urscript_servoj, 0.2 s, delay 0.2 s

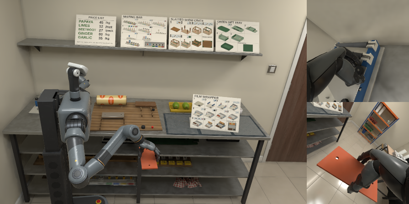R joints 3 63 3 138 50 -87 42, 487 -303 202, -1 0 -100, 100 -1 -1, 84, tips 16 -4 124, 28 97 125, 6 97 125, -17 97 122. L joints -42 46 62 74 23 -83 72, -75 853 97, 0 0 -100, 71 -70 0, 39, tips 17 -19 123, 26 -74 125, 6 -75 124, -13 -40 66. Torso joints 676. Base. Camera 287 -1459 1131, 16 89 -43, 99 -15 6
servoj([0.0594, 1.1011, 0.0469, 2.4163, 0.8641, -1.5249, 0.7388]) # right
rq_move(31) # right
set_thumb([0.016, -0.004, 0.124]) # right
set_index([0.028, 0.097, 0.125]) # right
set_middle([0.006, 0.097, 0.125]) # right
set_ring([-0.017, 0.097, 0.122]) # right
servoj([-0.7257, 0.8000, 1.0901, 1.2837, 0.3956, -1.4568, 1.2532]) # left
rq_move(152) # left
set_thumb([0.017, -0.019, 0.123]) # left
set_index([0.026, -0.074, 0.125]) # left
set_middle([0.006, -0.075, 0.124]) # left
set_ring([-0.013, -0.040, 0.066]) # left
set_torso([0.676])
set_base([0.000, 0.000, 0.0000])

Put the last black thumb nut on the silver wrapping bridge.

servoj([0.0555, 1.1005, 0.0505, 2.4159, 0.8647, -1.5237, 0.7364]) # right
rq_move(70) # right
set_thumb([0.018, 0.028, 0.125]) # right
set_index([0.033, 0.078, 0.127]) # right
set_middle([0.002, 0.087, 0.125]) # right
set_ring([-0.024, 0.092, 0.123]) # right
servoj([-0.7459, 0.8140, 1.1345, 1.3395, 0.4121, -1.5190, 1.2274]) # left
rq_move(151) # left
set_index([0.026, -0.075, 0.125]) # left
set_middle([0.006, -0.074, 0.125]) # left
set_ring([-0.013, -0.041, 0.066]) # left
set_base([0.000, 0.000, 0.0008])
